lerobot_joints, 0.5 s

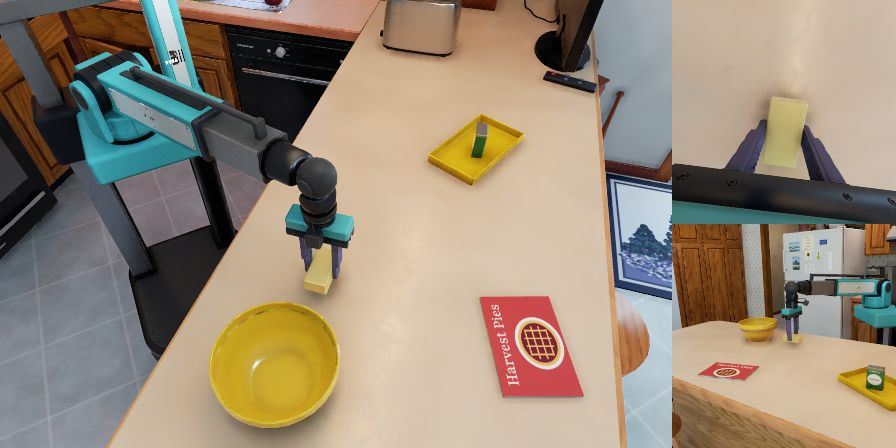R joints -25 94 142 0 -94 70, 651 273 47, 0 0 -100, 71 71 0, 52. Torso joints 663. Camera 1219 36 877, -60 29 -74, 45 89 -2
{"j1.pos": -24.5, "j2.pos": 94.5, "j3.pos": 142.3, "j4.pos": -0.2, "j5.pos": -94.4, "j6.pos": 69.5, "grip.pos": 41, "t1.pos": 663.5}

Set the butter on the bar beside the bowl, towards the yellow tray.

{"j1.pos": -24.5, "j2.pos": 92.7, "j3.pos": 141.0, "j4.pos": -0.2, "j5.pos": -92.7, "j6.pos": 69.5, "grip.pos": 40, "t1.pos": 663.5}
